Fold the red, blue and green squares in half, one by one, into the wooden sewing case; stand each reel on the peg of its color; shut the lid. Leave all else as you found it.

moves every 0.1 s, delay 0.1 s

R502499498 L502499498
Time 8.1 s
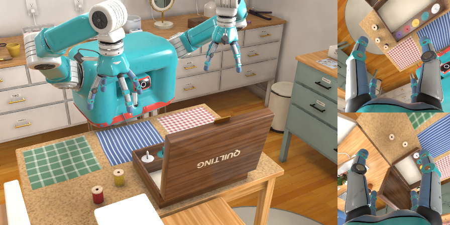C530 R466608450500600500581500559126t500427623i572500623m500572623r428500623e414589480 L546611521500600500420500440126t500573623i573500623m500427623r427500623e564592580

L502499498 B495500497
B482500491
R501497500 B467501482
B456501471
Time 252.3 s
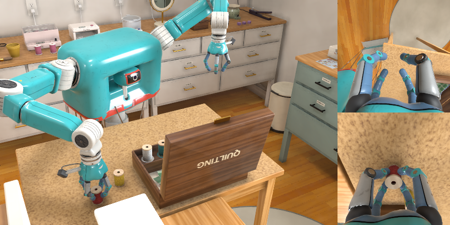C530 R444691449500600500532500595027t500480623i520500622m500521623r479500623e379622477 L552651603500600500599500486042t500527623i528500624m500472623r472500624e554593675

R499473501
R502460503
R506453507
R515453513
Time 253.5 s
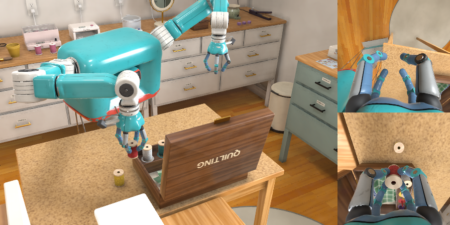C530 R473663473500600500532500595027t500480623i520500622m500521623r479500623e400612477 L552651603500600500599500486042t500527623i528500624m500472623r472500624e554593675

R541499533
R541499533
R541499533
R540499533e541496516
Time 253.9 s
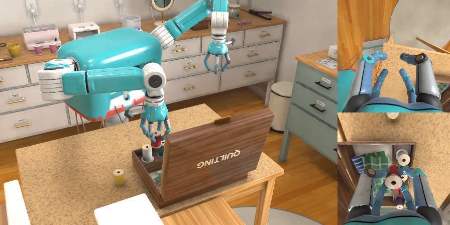C530 R491663487499600500532500595027t500480623i520500622m500521623r479500623e418611480 L552651603500600500599500486042t500527623i528500624m500472623r472500624e554593675

R540498533e541497519
R540498533
R540500533
R538503531
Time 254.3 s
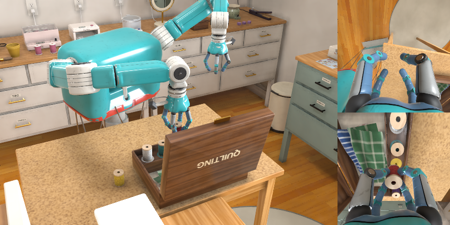C530 R509663501499600500532500595027t500480623i520500622m500521623r479500623e436611488 L552651603500600500599500486042t500527623i528500624m500472623r472500624e554593675

R534507528
R522514518
R509518508
R501512502
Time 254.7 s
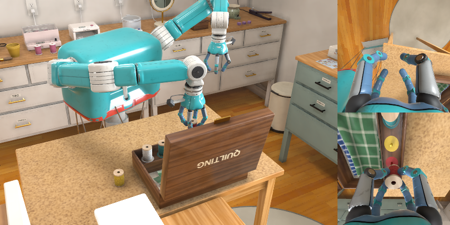C530 R521668511499600500532501595027t500480623i520500622m500521623r479500623e450614498 L552651603500600500599500486042t500527623i528500624m500472623r472500624e554593675

R499503501
R499499501
hold
hold
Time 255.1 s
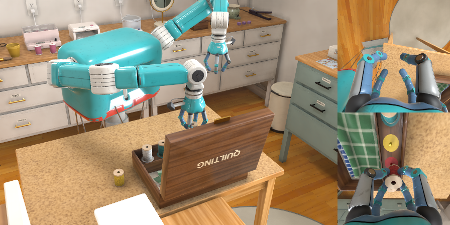C530 R522670511500600499532501595027t500480623i520500622m500521623r479500623e451615498 L552651603500600500599500486042t500527623i528500624m500472623r472500624e554593675

hold
R500499500
R500500498
R501501496
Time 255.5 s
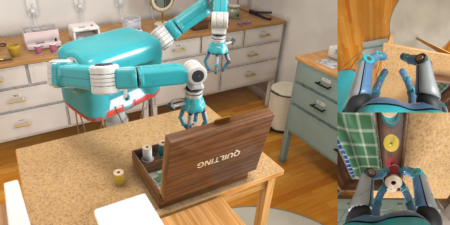C530 R522670511500600500532500595027t500480623i520500622m500521623r479500623e451615498 L552651603500600500599500486042t500527623i528500624m500472623r472500624e554593675

R501502496
R500503498
R500504499
R500504500
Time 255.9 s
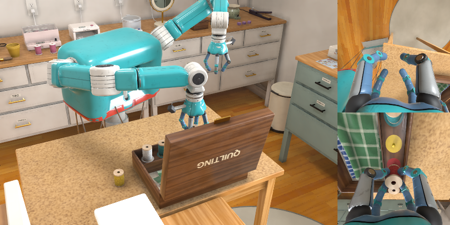C530 R522672509500600500532500595027t500480623i520500622m500521623r479500623e451617498 L552651603500600500599500486042t500527623i528500624m500472623r472500624e554593675

R500504501
R499504501
R499504501
R499504500
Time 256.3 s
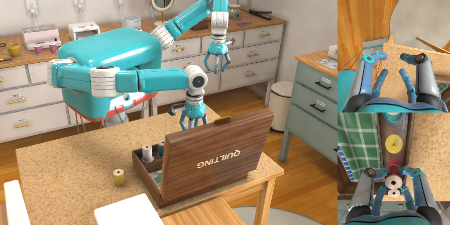C530 R522674509500600500532500595027t500480623i520500622m500521623r479500623e451618498 L552651603500600500599500486042t500527623i528500624m500472623r472500624e554593675

R500504500
R500504501
R499504501
R499504501
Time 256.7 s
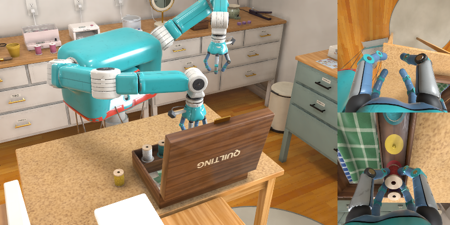C530 R522677509500600499532501595027t500480623i520500622m500521623r479500623e451619497 L552651603500600500599500486042t500527623i528500624m500472623r472500624e554593675

R500504500
R500504501
R499503501
hold
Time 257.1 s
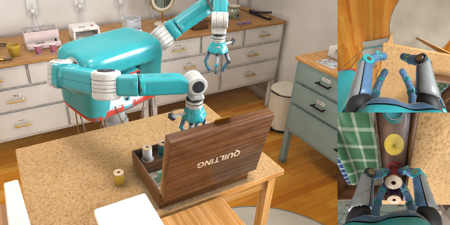C530 R522679509500600499532501595027t500480623i520500622m500521623r479500623e451620497 L552651603500600500599500486042t500527623i528500624m500472623r472500624e554593675

hold
hold
Rt500506497i492500497m500490496r509500496
Rt500501500i499500500m500499500r501500500
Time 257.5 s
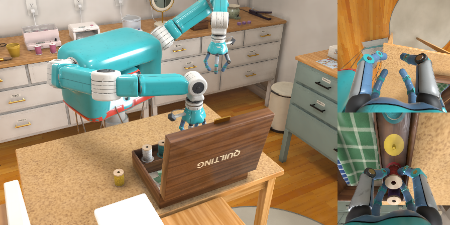C530 R522679509500600499532501595027t500480623i520500622m500521623r479500623e451620497 L552651603500600500599500486042t500527623i528500624m500472623r472500624e554593675

Rt500499500i501500500m500501500r499500500
Rt500497500i502500500m500502500r498500500
Rt500496500i503500500m500503500r497500500
Rt500495500i505500500m500505500r495500500
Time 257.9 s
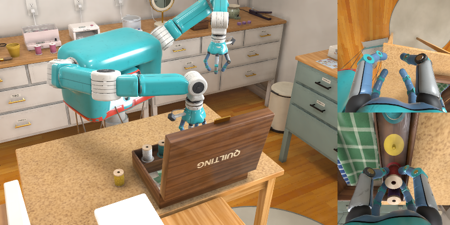C530 R522679509500600499532501595032t500477623i523500623m500523624r477500623e451620497 L552651603500600500599500486042t500527623i528500624m500472623r472500624e554593675

Rr496500500
hold
Rt500499500
hold
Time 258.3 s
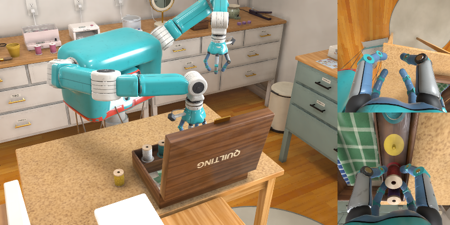C530 R522679509500600499532501595041t500473623i527500623m500527624r473500623e451620497 L552651603500600500599500486042t500527623i528500624m500472623r472500624e554593675

hold
hold
R499486500t500493500i508500500m500507500r493500500
R498473499t500489500i512500500m500511499r489500500
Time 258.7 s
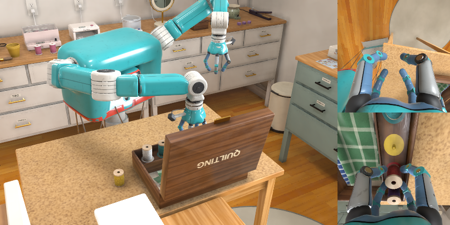C530 R522679509500600500532501595042t500472623i527500623m500528624r472500623e451620497 L552651603500600500599500486042t500527623i528500624m500472623r472500624e554593675

R490464495i510500500r490500500
R479464488m500506500
R467476479t500498500m500503500
R458492474
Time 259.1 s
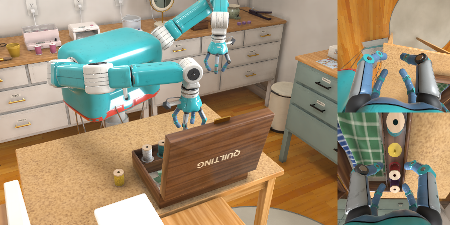C530 R516665505500600499532500595062t500462623i538500623m500538623r462500623e447614495 L552651603500600500599500486042t500527623i528500624m500472623r472500624e554593675

R454499471
R453500471
R453500471
R454501471
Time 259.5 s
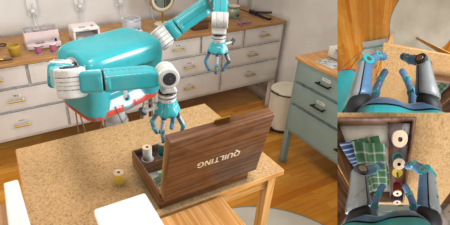C530 R497665493500600500532500595064t500462623i538500623m500539623r462500623e428612483 L552651603500600500599500486042t500527623i528500624m500472623r472500624e554593675

R454501471
R453501471
R453500471
R454502472
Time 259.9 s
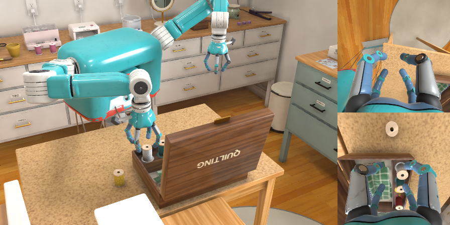C530 R477666480500600500532500595064t500462623i538500623m500539623r462500623e407613477 L552651603500600500599500486042t500527623i528500624m500472623r472500624e554593675

R458509474e460501500
R463517477
R477522486
R490522494
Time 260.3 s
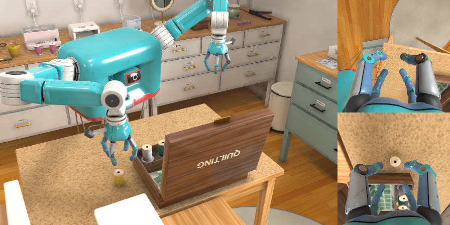C530 R460672469500600500532500595064t500462623i538500623m500539623r462500623e390614477 L552651603500600500599500486042t500527623i528500624m500472623r472500624e554593675

R498513499
hold
hold
R499499500
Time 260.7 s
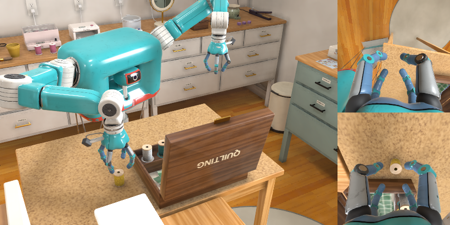C530 R459677468500600500532500595064t500462623i538500623m500539623r462500623e388616476 L552651603500600500599500486042t500527623i528500624m500472623r472500624e554593675

R500501500t500504500i496500500m500496500r504500500
R499508502t500505500i495500500m500495500r505500500
R498515503t500505500i495500500m500495500r505500500
R498521503t500505500i495500500m500495500r505500500
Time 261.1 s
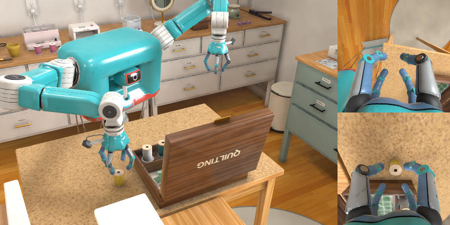C530 R459680469500600500532500595057t500465623i535500623m500536623r465500623e388617476 L552651603500600500599500486042t500527623i528500624m500472623r472500624e554593675

R498523503t500505500i495500500m500495500r505500500
R499522502t500505500i495500500m500495500r505500500
R499518501t500505500i495500500m500495500r505500500
R500509500t500505500i495500500m500495500r505500500
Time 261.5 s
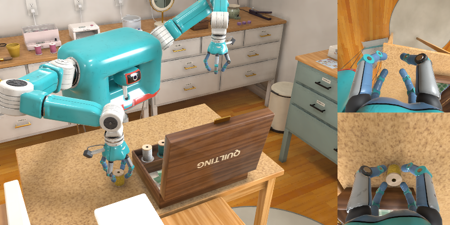C530 R458689469500600500532500595045t500471623i530500623m500530623r470500623e388620475 L552651603500600500599500486042t500527623i528500624m500472623r472500624e554593675

Rt500505500i495500500m500495500r505500500
Rt500505500i495500500m500495500r505500500
Rt500505500i495500500m500495500r505500500
Rt500505500i495500500m500495500r505500500
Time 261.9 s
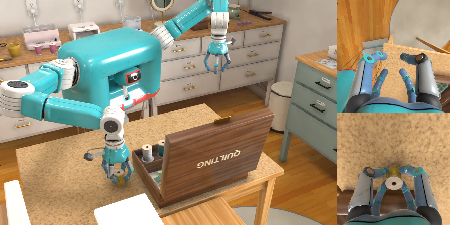C530 R458691469500600500532500595034t500478623i524500623m500525623r476500623e388622475 L552651603500600500599500486042t500527623i528500624m500472623r472500624e554593675

Rt500505500i495500500m500497500r506500500
R499499501t500500499i495500500m500500499r501500500
Rt500504498i496500498m500494498r505500498
Rt500508496i490500495m500488495r512500494
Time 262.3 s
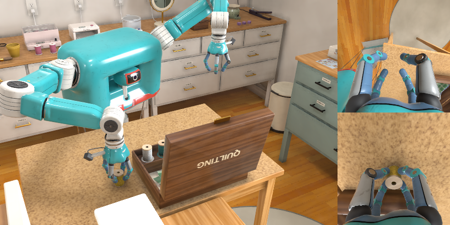C530 R458691469500600500532500595032t500479624i521500624m500524623r477500624e388621475 L552651603500600500599500486042t500527623i528500624m500472623r472500624e554593675

Rt500513495i485500493m500482493r518500492
Rt500513494i484500492m500482492r518500491
hold
hold
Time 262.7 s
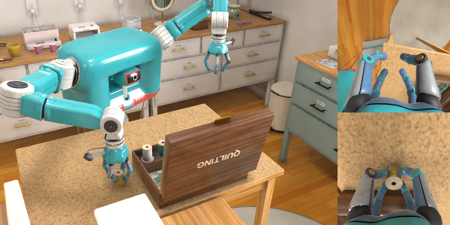C530 R458691470500600500532500595028t500481623i520500623m500522623r479500623e388622475 L552651603500600500599500486042t500527623i528500624m500472623r472500624e554593675

R500485500t500512495r517500492
R500470501
R503457504
R509451507
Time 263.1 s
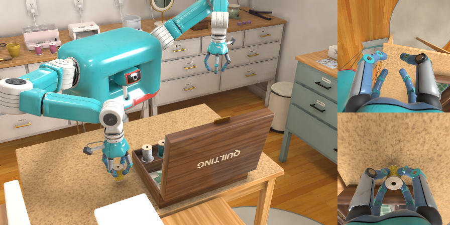C530 R458683470500600500532500595028t500481623i520500623m500522623r479500623e388619475 L552651603500600500599500486042t500527623i528500624m500472623r472500624e554593675

R520453513e517481503
R530461520
R539473526 L500499501
R544485529
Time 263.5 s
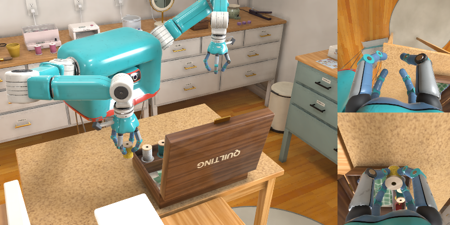C530 R469665476500600500532500595028t500481623i520500623m500522623r479500623e395612477 L552651603500600500599500486042t500527623i528500624m500472623r472500624e554593675

R546493530
R546498531
R546499531
R546499531
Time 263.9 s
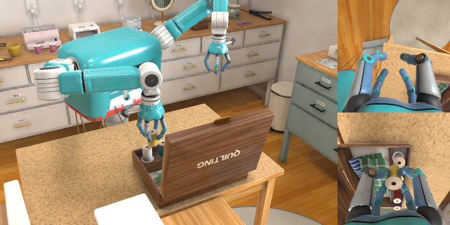C530 R489663489499600500532500595028t500481623i520500623m500522623r479500623e415611479 L552651603500600500599500486042t500527623i528500624m500472623r472500624e554593675

R545502530501500499500
R540506527
R526514518
R512519509
